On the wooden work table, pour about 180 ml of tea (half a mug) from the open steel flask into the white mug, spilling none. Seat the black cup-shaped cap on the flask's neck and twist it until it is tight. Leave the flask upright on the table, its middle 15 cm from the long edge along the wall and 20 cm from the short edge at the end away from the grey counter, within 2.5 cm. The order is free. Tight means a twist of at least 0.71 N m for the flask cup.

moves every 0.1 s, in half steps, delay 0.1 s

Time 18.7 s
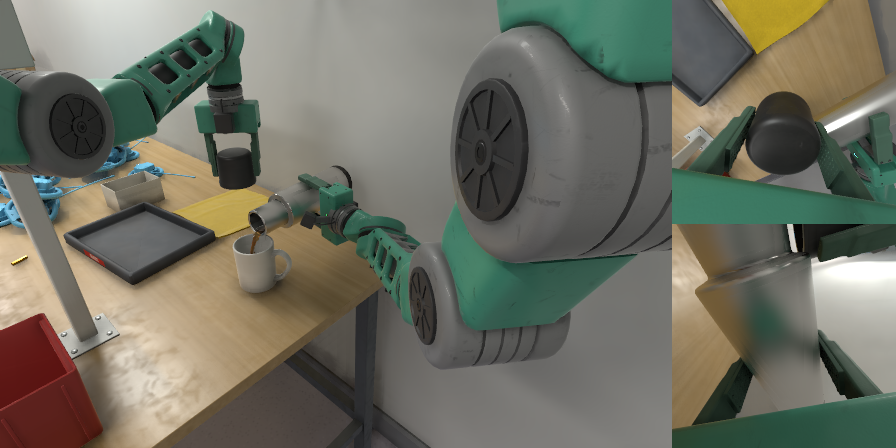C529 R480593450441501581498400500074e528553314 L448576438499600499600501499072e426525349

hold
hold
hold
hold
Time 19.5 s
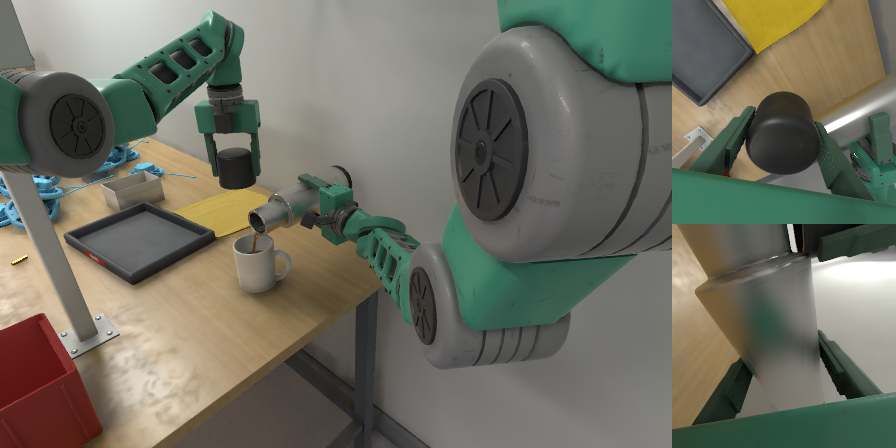C529 R480593450441501581498400500074e528553314 L448576438499600499600501499072e426525349

hold
hold
R502504502497500504500
R502512502493500509500
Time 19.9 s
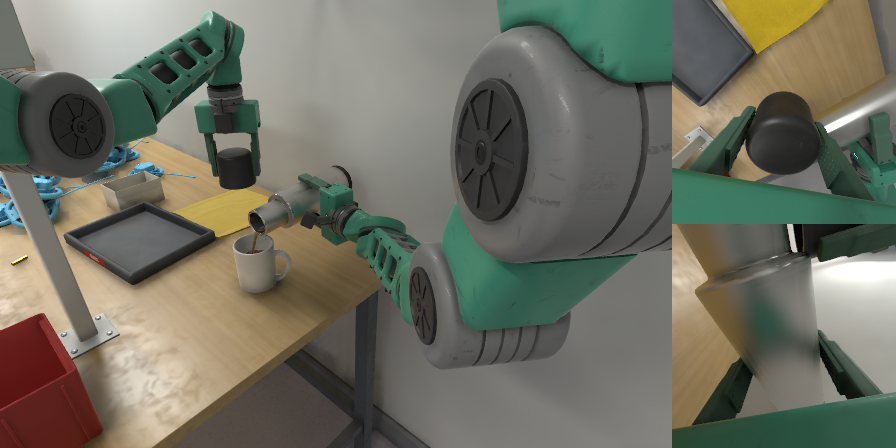C529 R480593450441502581499400501074e528553314 L448576438499600499600501499072e426525349

R502522502484500514500
R502528502479500519500
R500532502475500520500
R498534500474500522500
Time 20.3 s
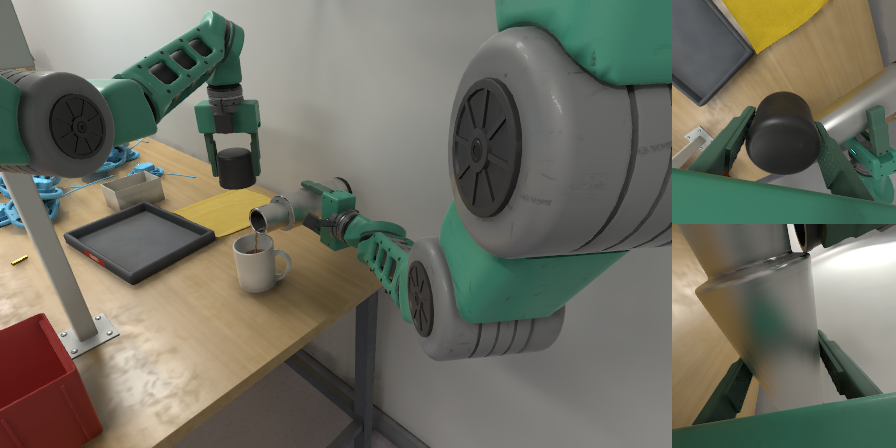C529 R480599450441506580511402515074e528553316 L448576438499600500600501499072e426525349

R497526495474500524500
R497518491472502524500
R501500490472504524500
R508484487474506524500
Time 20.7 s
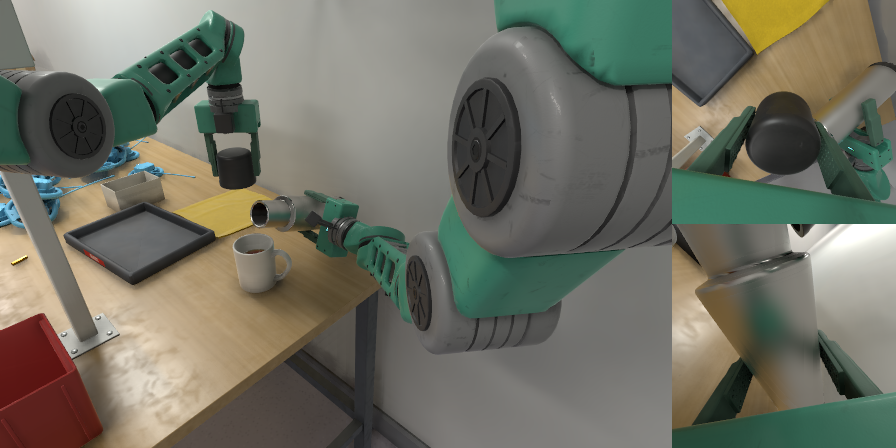C529 R479603449440512579528410534074e528552315 L448576439499600499600501499072e426525349

R514470490476508525500
R518466491474508524500
R517468493474510524500
R517470493476510527500
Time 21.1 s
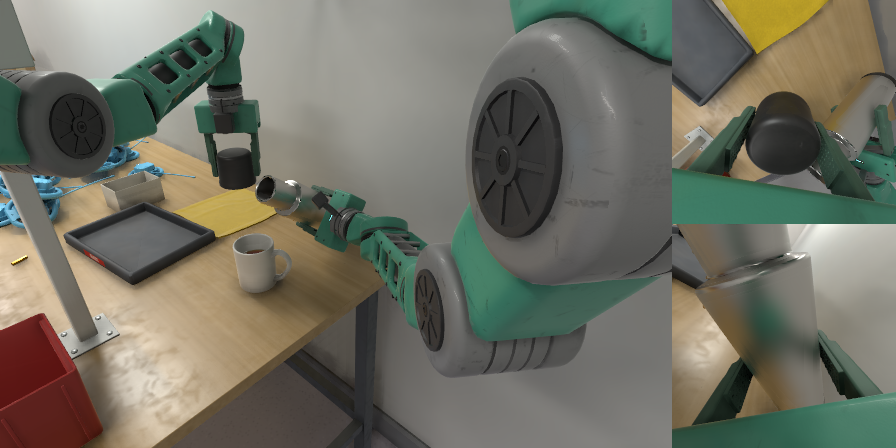C529 R483597446443517580545424547074e529551309 L448576439499600499600501499072e426525349

R517474494475510529500
R518480499475510529500
R518484501478510527500
R514486502478510527500
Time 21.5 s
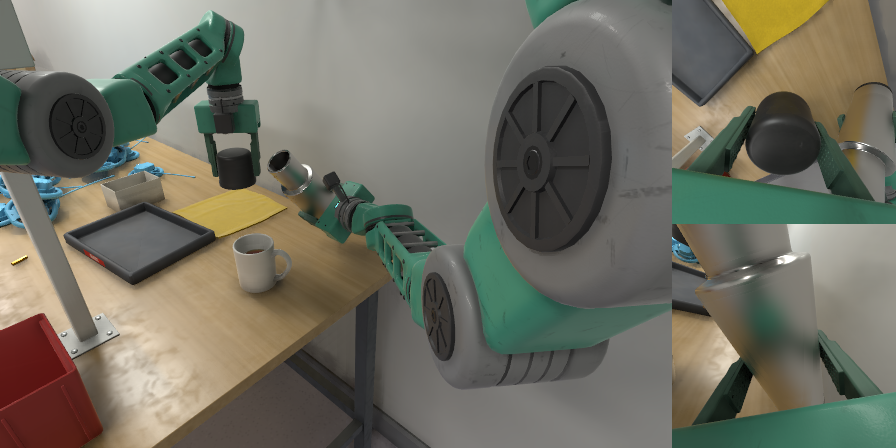C529 R486593445445520581561444555074e529549305 L448576439499600499600501499072e426525349

R512490502477512529500
R507494505477512529500
R503498509479510529500
R499500510479510529500e499500506 Le500498500
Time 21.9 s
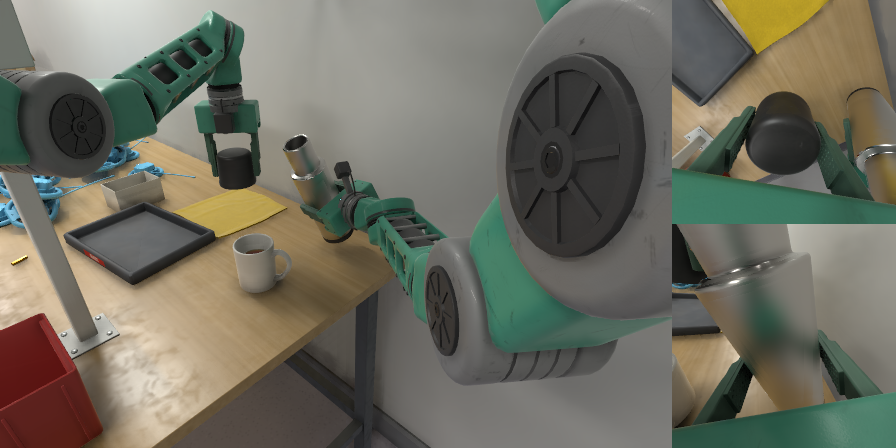C529 R487592446447522582575468557074e529547305 L448576438499600499600501499072e426525349

R490502511479512529500
R482504513481514530500 L502498498498502500500
R467512515484514528500 L511494494
R459516518486514524500 L526484488500502500500
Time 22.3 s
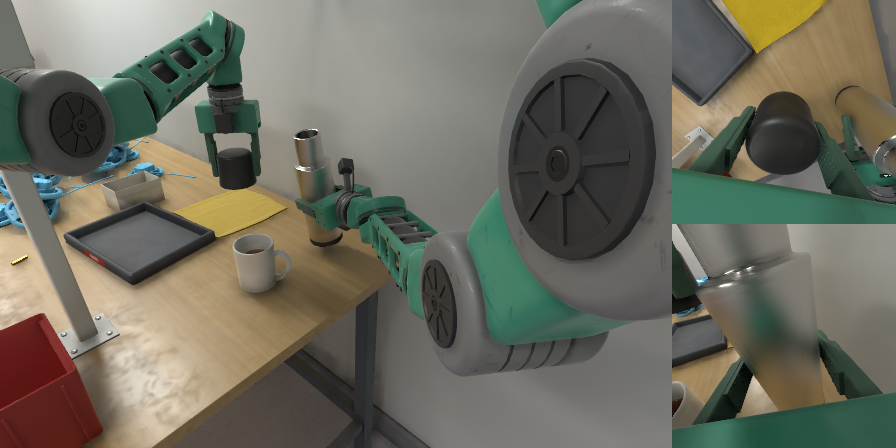C529 R484594449450523583585492553074e528547308 L449576438499600499600501498072e426525349

R461520516492510515500 L546468477500504500500
R468526509495508507500 L561450471500506500500
R483526504497504504500 L566432476500508500500
R493518503 L565420486500510500500
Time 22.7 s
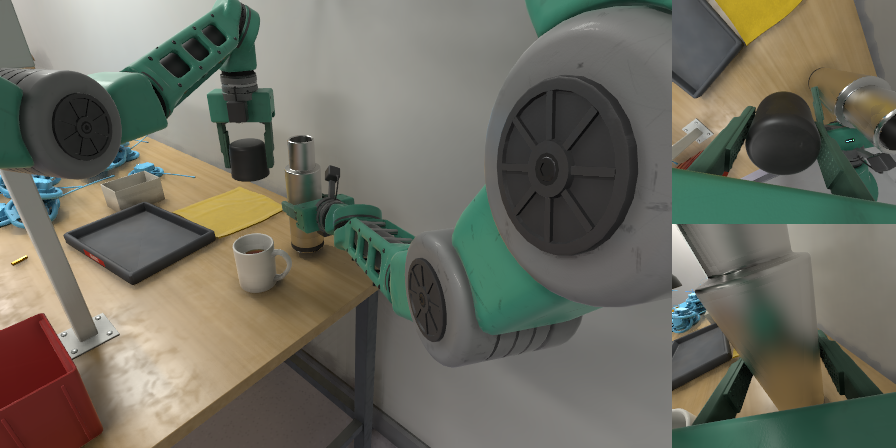C529 R477598451453523585588501548074e527549311 L460567433499600499600501494072e430524347

R500510502 L562420507500510500500
R500504502 L563428526498510500500
L564454542498510500500
L563480552500508500500
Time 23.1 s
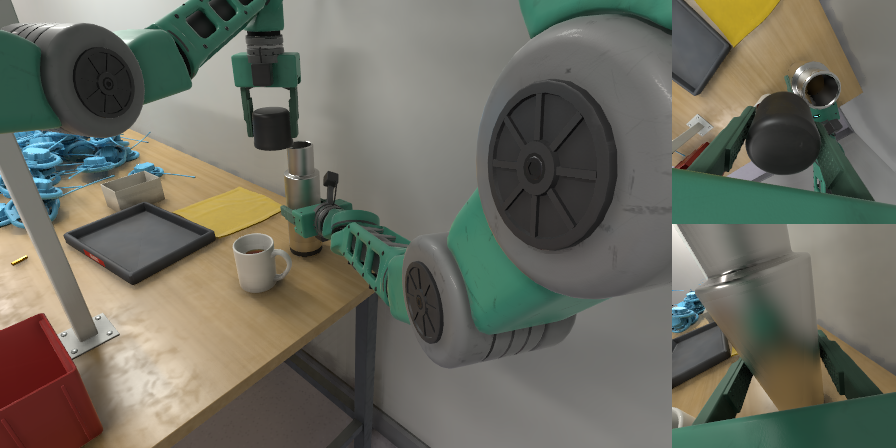C529 R477600451453523585588501548074e527549312 L472553437499600498599501487072e437511354

L552508546502506498500
L537520538502504498500
L519524521
L509516509
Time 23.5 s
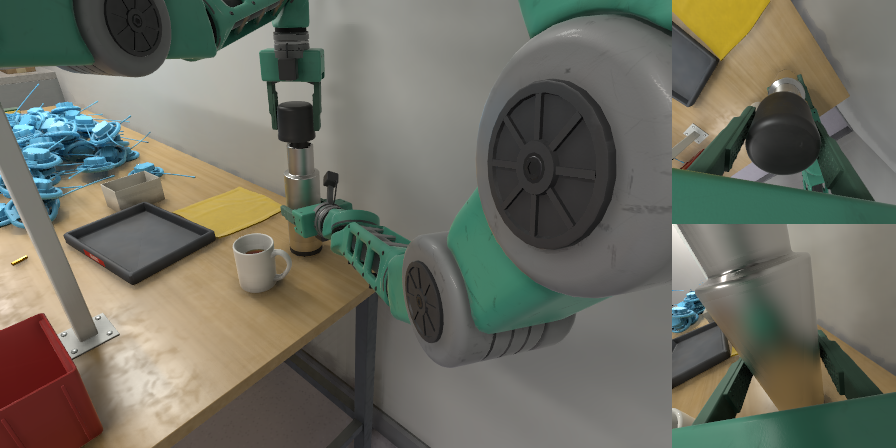C529 R477600451453523585588501548074e527549312 L480555444499600498599501484072e442502360

L502512502
hold
hold
hold
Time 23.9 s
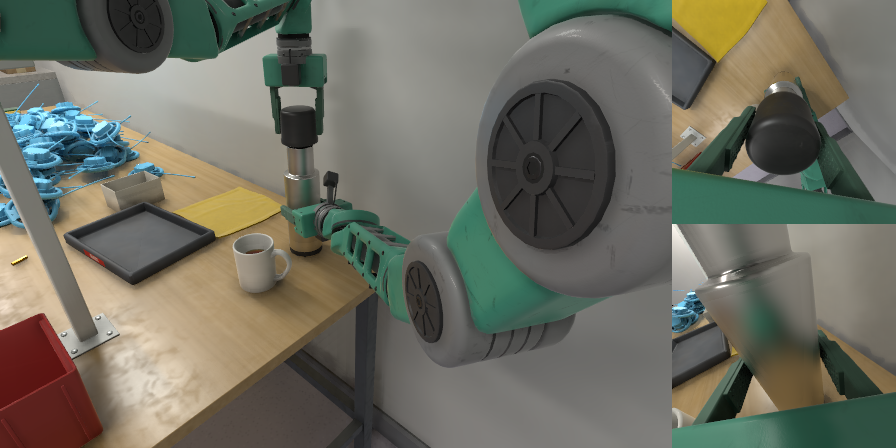C529 R477600451453523585588501548074e527549312 L481557445499600499599501484072e442502360

hold
hold
L500504502
L499508504
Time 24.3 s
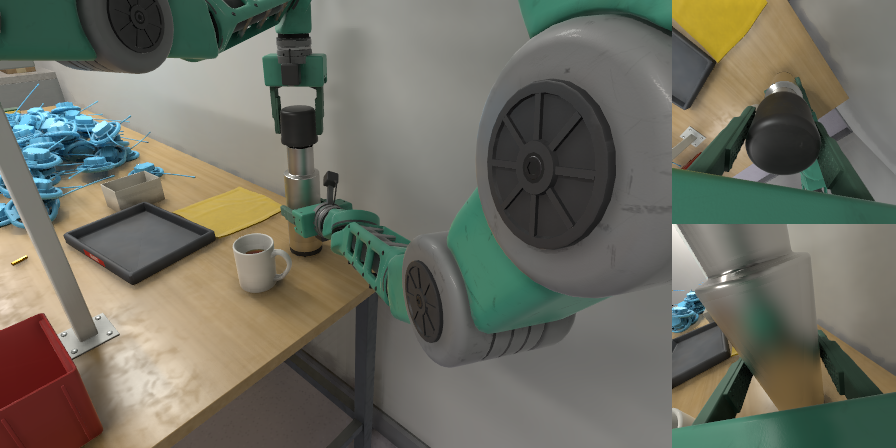C529 R477600451453523585588501548074e527549312 L481557445499600499599501484072e442502360

L497512504
L498516502
L498518500
L498518500
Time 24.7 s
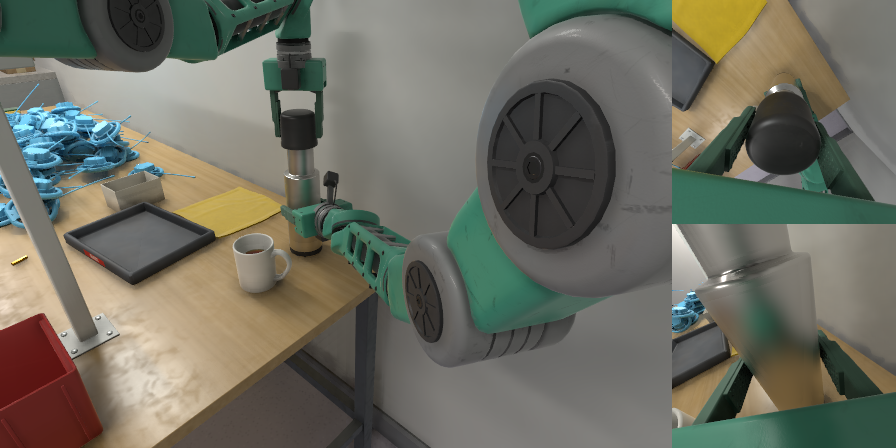C529 R477600451453523585588501548074e527549312 L480559445499600499599500484072e442502361

L498520498
L498520498
hold
hold
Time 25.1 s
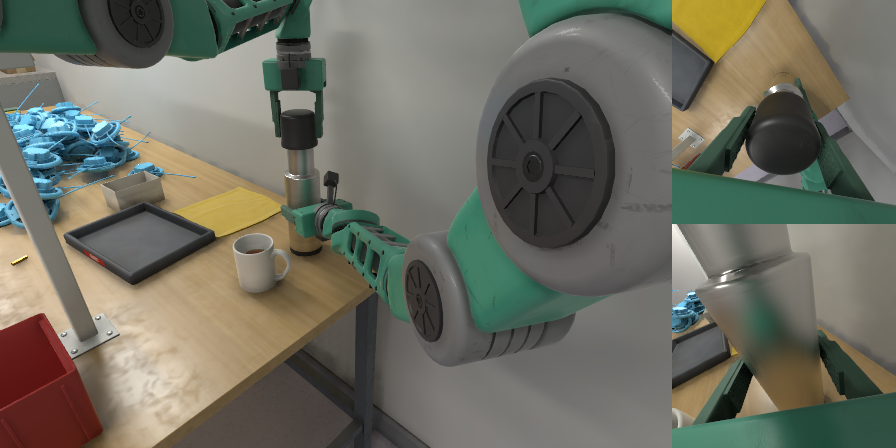C529 R477600451453523585588502548074e527549312 L480559445500600498599500484072e442501361

L498518498
L498514498
L498508498
L498502498
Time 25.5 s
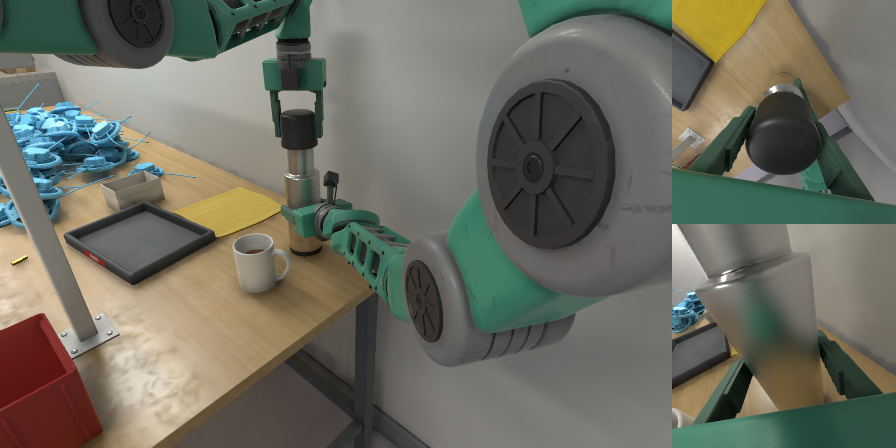C529 R477600451453523585588501548074e527549312 L480559445500600498599500484072e442502361

L500498500
L500494500
hold
hold
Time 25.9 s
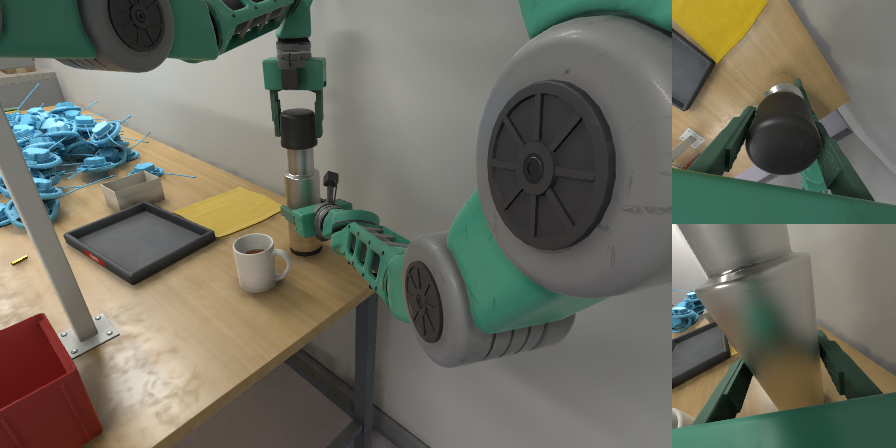C529 R477600451453523585588501548074e527550312 L480558445499600499599501484072e442502361

hold
hold
hold
hold
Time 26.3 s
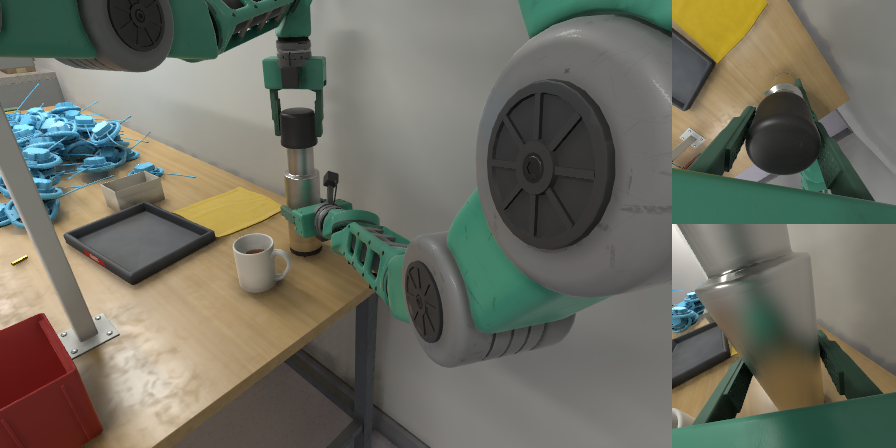C529 R477600451453523585588501548074e527550312 L480558445499600499599501484072e442502361

hold
hold
L500498498
L502500498
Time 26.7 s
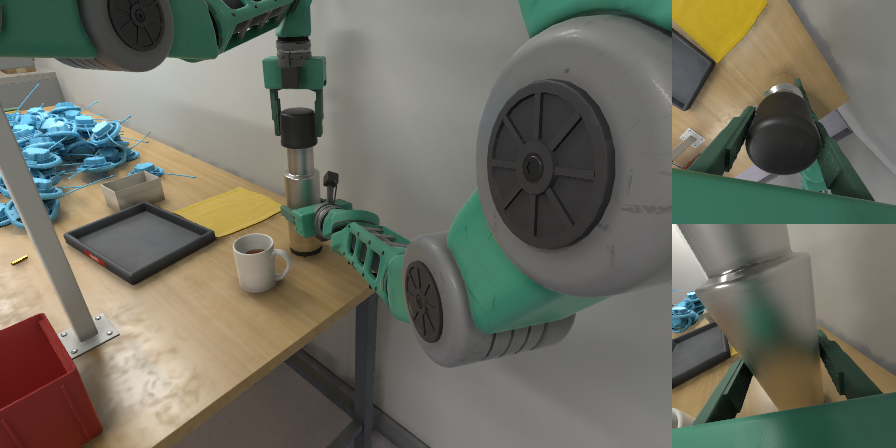C529 R477600451453523585588501548074e527549312 L480558445499600499599501484072e442502361

L502502498
L502506498
L500510500
L500514500
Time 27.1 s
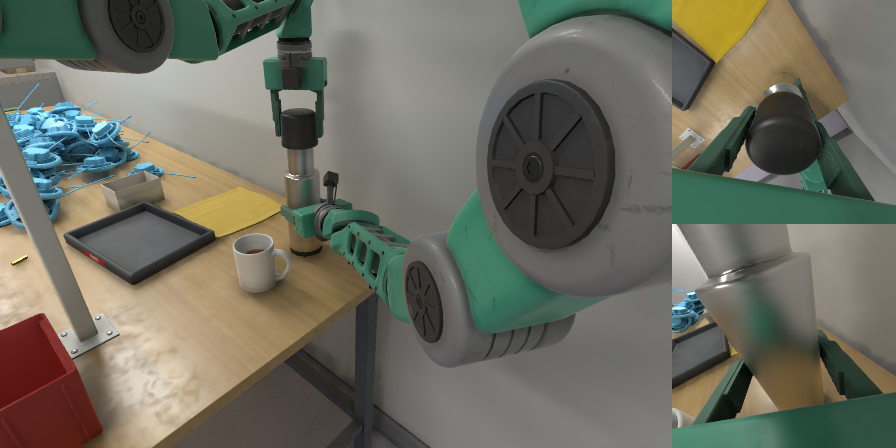C529 R477600451453523585588501548074e527550312 L481559445499600499599501484072e442503360

L500512500
L500508500
hold
hold
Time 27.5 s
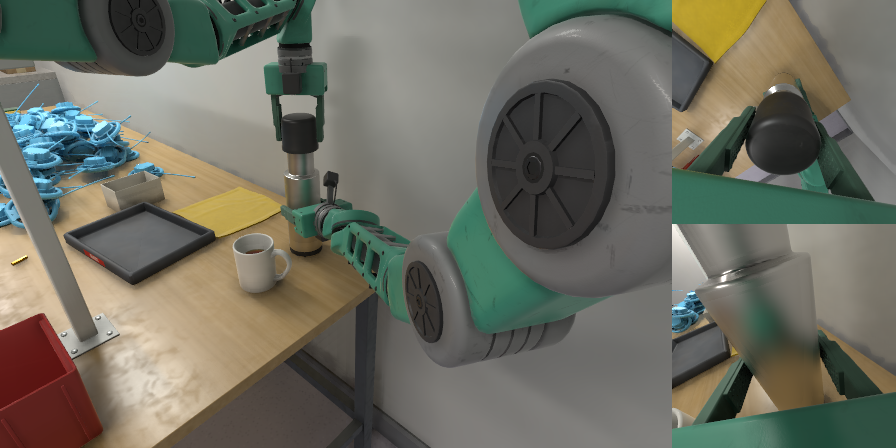C529 R477600451453523585588501548074e527550312 L481561445499600499599501484072e442503360

hold
L500508500500494500500
L500516500500488500500
L500528500500478500500
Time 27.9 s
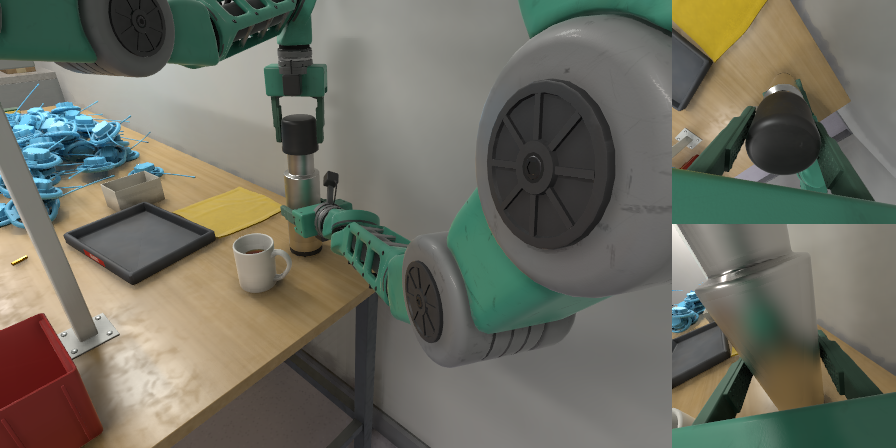C529 R477600451453523585588501548074e527550312 L481563445499600499599501488072e442504360

L500536500500472500500
L500540500500474500500
L500536500502480500500
L500526500502488500500
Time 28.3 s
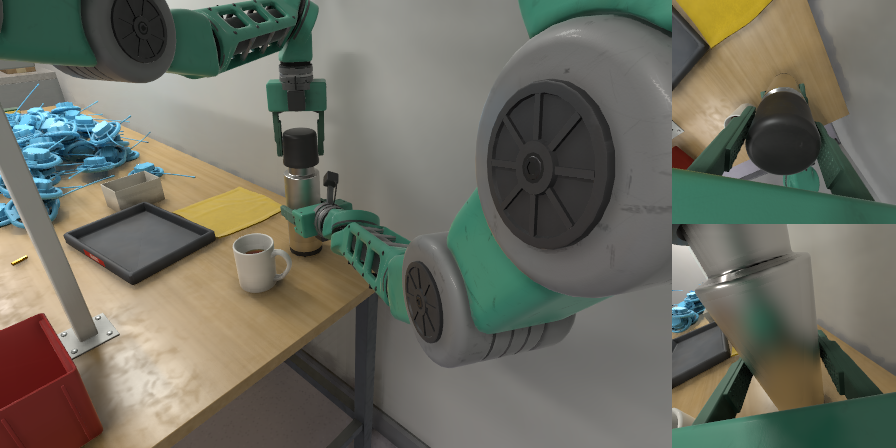C529 R477600451453523585588501548074e527549312 L481570445499600499600501505072e442505360

L500518500500498500500
R500500500500496500500 L500508502500520498500
R498500500500492500500 L500508500500546498500
R496500497500488500500 L500508498500572500500e498496498
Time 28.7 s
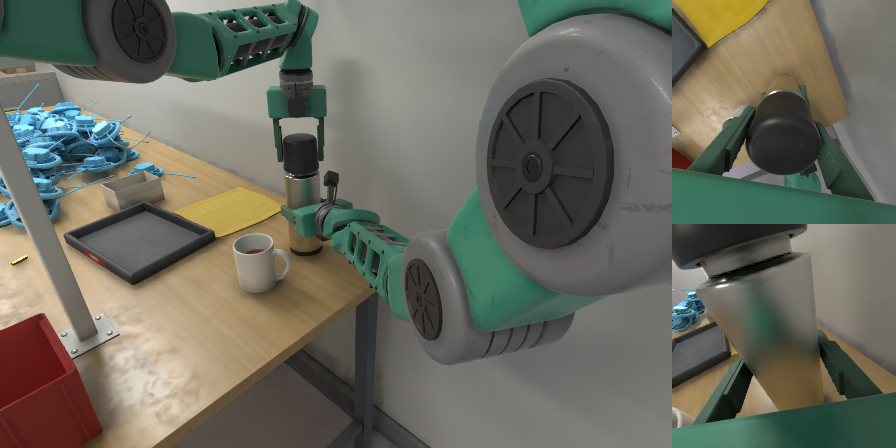C529 R477600451451523584587501550074e527549312 L481571445499600499600501493072e442505360

R496500497500488500500 L500508498500590500500e500492498
R496500497500488500500e501500508 L498508498500598500500e498494498
R494500497500488500500e501504506 L498508498500602500500
R497502495500488500500 L496508497500602500500
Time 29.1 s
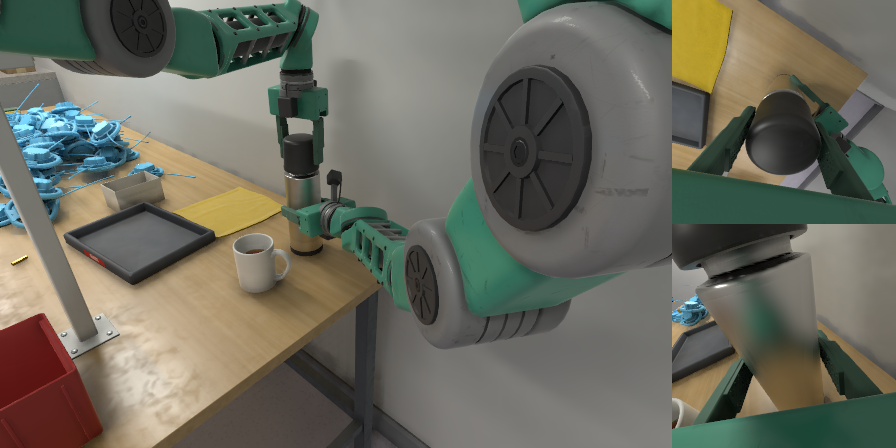C529 R477600451445523580582501557074e527548314 L480571446499600500575501434072e443503361

R497502495500488500500 L496508497500600500500
R497502493500488500500 L496508497500600500500
R497502493500488502500 L498508498500602500500
R497502493500488502500 L498508498500602500500
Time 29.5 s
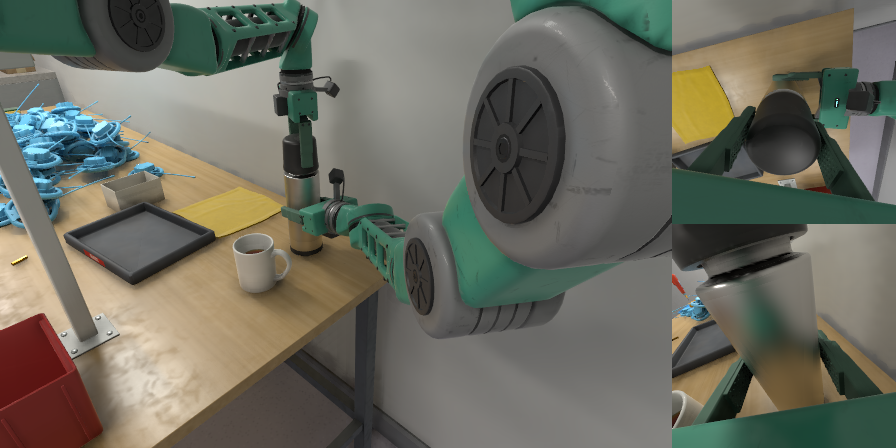C529 R476600451439523576578501563074e527548317 L480571447499600500516501401072e442502361

R497502491500488500500 L498508498500602502500
R497500491500488500500 L496508499502602500500
R497500491500488500500 L496508499502602500500
R497500491500488500500 L496508499502600500500e500502500
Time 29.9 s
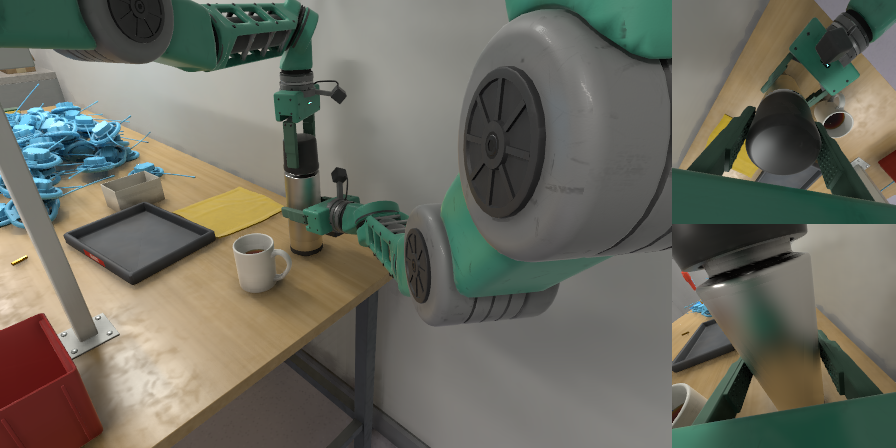C529 R476600451433523571573501568074e527547319 L480572447500600501448501415072e442500361

R497500491500488500500 L498508502502600502500e500502500
R497500491500486500500 L498508502502602500500e500498500
R497500491502486500500 L496508501502602500500e500504498
R495500491502488500500 L496508501502602500500e498510498
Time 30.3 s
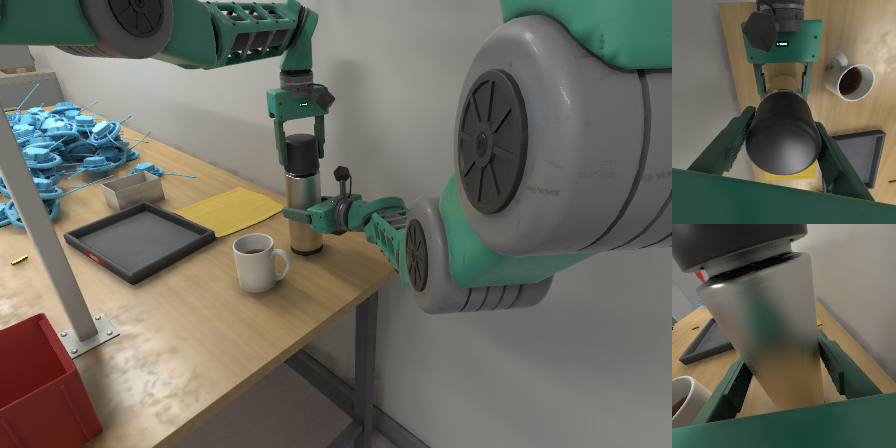C529 R476600450428523565567502574074e528547323 L481572448501600500405501468072e443499361

R495502491502488500500e502494516 L496508501504602501500
R495502491500486498500e501490520 L496508501504602501500e500500498
R495500491500486498500 L498508502504602501500e500508498
R495500493500488500500 L497508504502600500500e500510498
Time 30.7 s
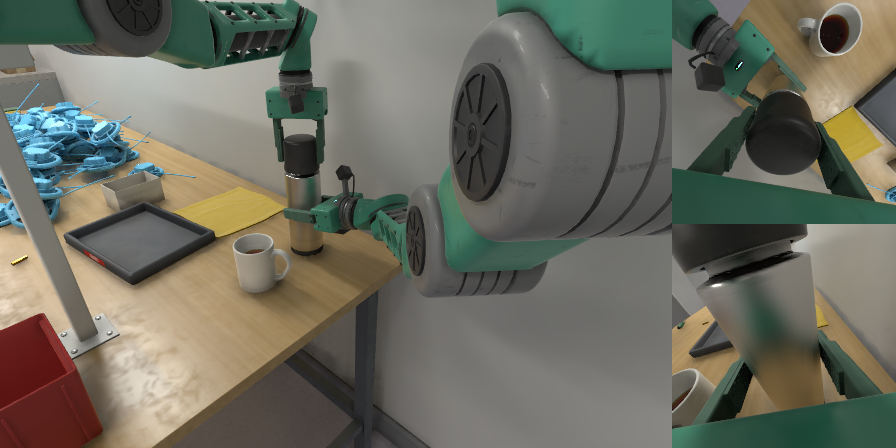C529 R476600450423523560562502579074e528546326 L482572448502600499407502536072e442499361

R495500491502488500500e501494518 L498508502504600501500e500506498
R493500491502486500500e503488523 L498508502504602501500e501512496
R493500493500486500500 L500508502504602501500e501512496
R493500495500488498500 L502508502502602500500e500508498
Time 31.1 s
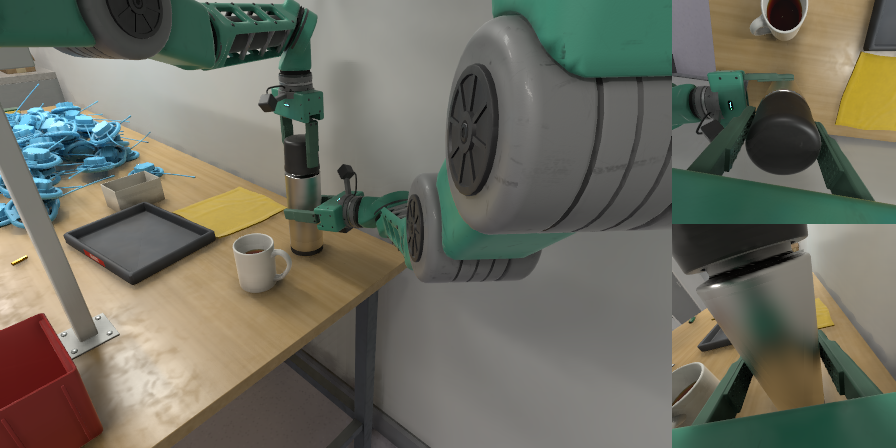C529 R476600449419523554555502583074e529545330 L482572447501600499452502587072e442500361

R493500495 L500510502502602500500
R493500495502494500500 L500510502502602498500e500510498
R493500495502496500500e499496506 L500510500502602498500e498510498
L500512500502604498500e500506498
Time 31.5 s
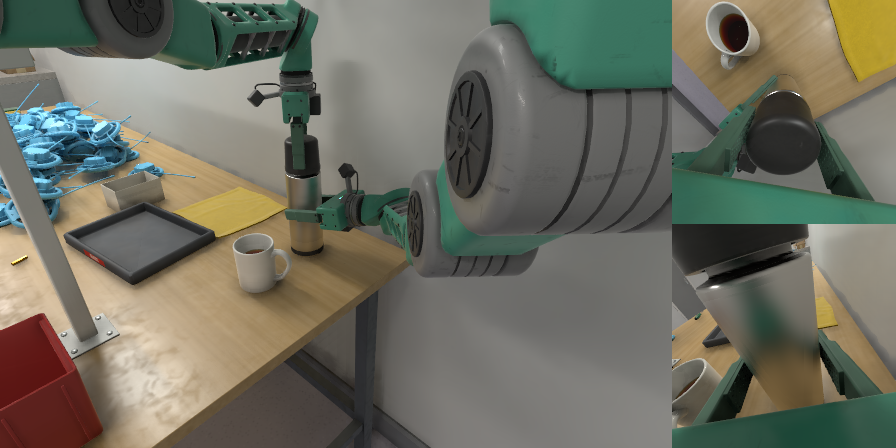C529 R476600449417523551553501585074e529545331 L482572446501600498519502598072e443500361

L500512500502602500500e500506498
L500512500502590500500e500514498
L500512500502578500500e498512498
L500512498502562500500
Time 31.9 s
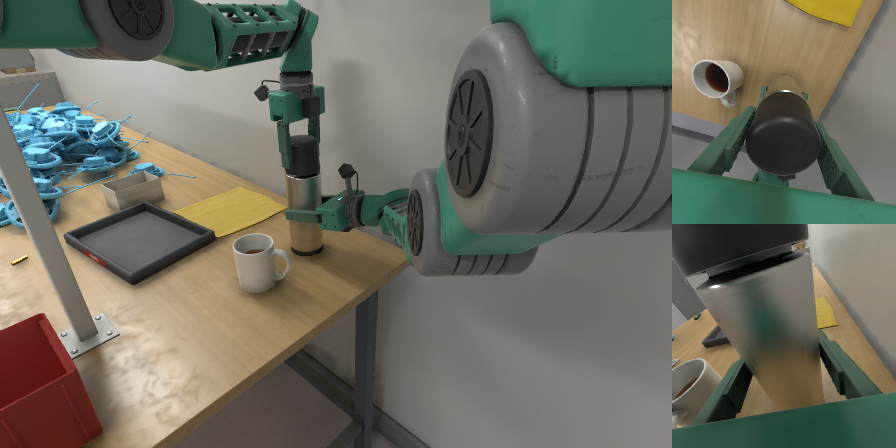C529 R476600449418523553554501584074e529545330 L482572445500600499571501570072e443500361

L500514498500550500500
L500514498500532500500
R495502493
R495500493
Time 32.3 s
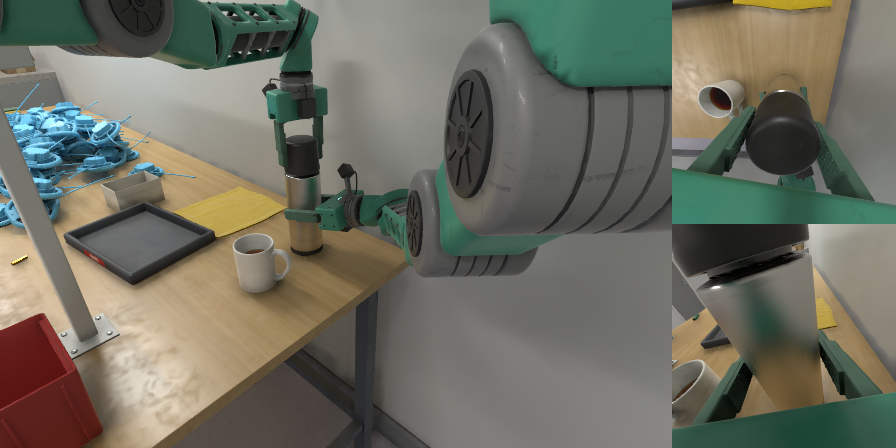C529 R475600449418523552554501584074e529545331 L482572446500600499584501554072e443499361

hold
hold
L501512496500518498500
L499512496500530498500
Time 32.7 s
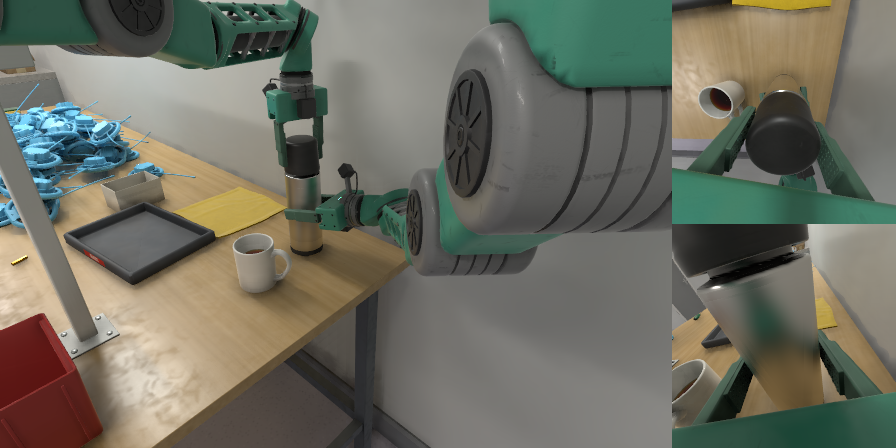C529 R476600449418523552554501584073e529545331 L481572446500600499586501552072e443499361

L501512496500526500500
hold
hold
hold
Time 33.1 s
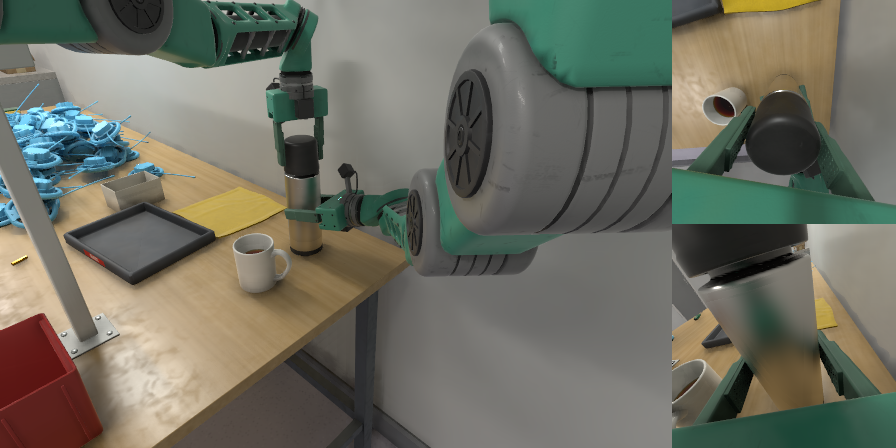C529 R475600449418523552554501584072e529545331 L481572446499600499590501544072e443498361

L501514494500516498500
L501514494500524498500
L501514494500524500500
L501514494500516500500
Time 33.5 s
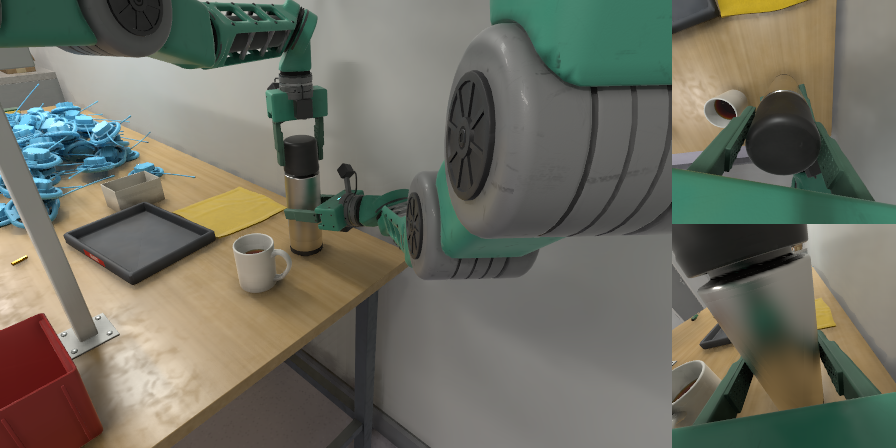C529 R476600449419523554555501583072e529545330 L481572446499600499593501537072e443498361

hold
hold
R495504493498492500531 L501514496500510500532
hold
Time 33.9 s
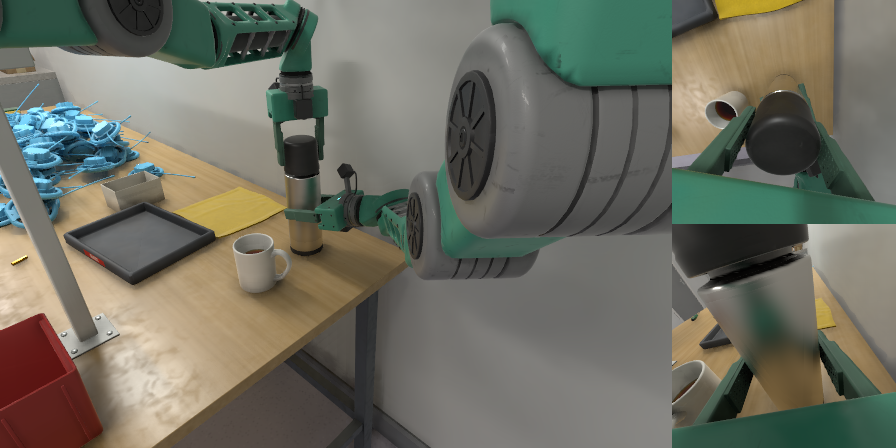C529 R475600449419523553555501583072e529545330 L481572446499600499593501537072e443498361

hold
hold
R498500498
hold
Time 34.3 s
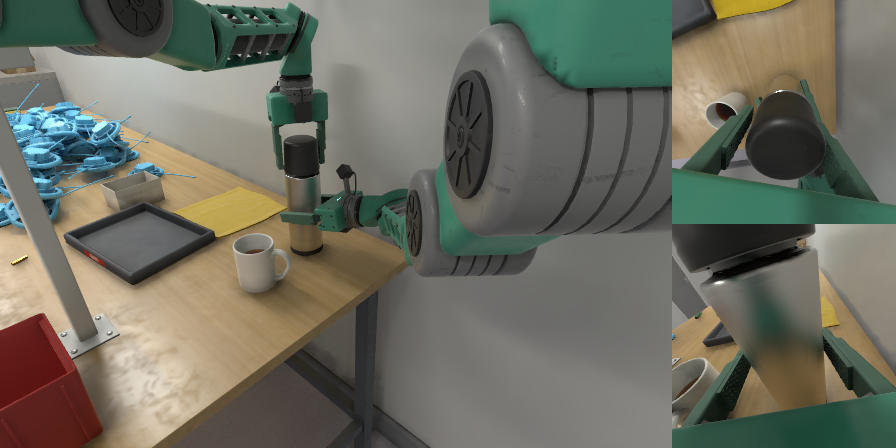C529 R475601448417523551553501585097e529545331 L481574445499600499594501533086e443499361

hold
hold
hold
hold
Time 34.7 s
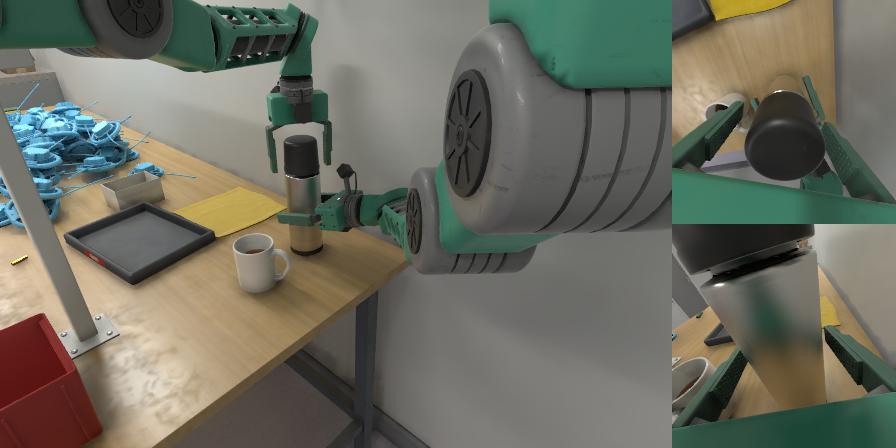C529 R475600449417523550552501585104e529545331 L481574445499600499595501533104e443499361

L500498500500498500500
R507498497 L500488500500492500500
R516498490 L500476500500482500500
R529496480 L500456500500468500500
